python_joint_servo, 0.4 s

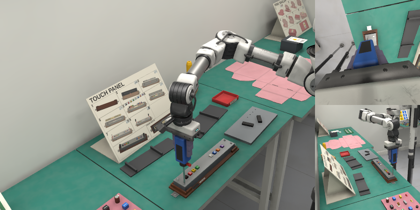R joints -13 105 -94 95 -75 84 13, 495 468 195, -1 0 -100, 100 7 -1, 42. Torso joints 671. Base. Camera -88 1146 919, 61 -60 -52, -73 -69 -6
arm.servo_j([-0.233, 1.840, -1.648, 1.662, -1.302, 1.470, 0.235])
arm.gripper.move(0.042)
torso.move(0.671)
base.move(0.000, 0.000, 0.000)

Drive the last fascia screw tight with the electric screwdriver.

arm.servo_j([-0.234, 1.853, -1.638, 1.659, -1.296, 1.483, 0.230])
arm.gripper.move(0.032)
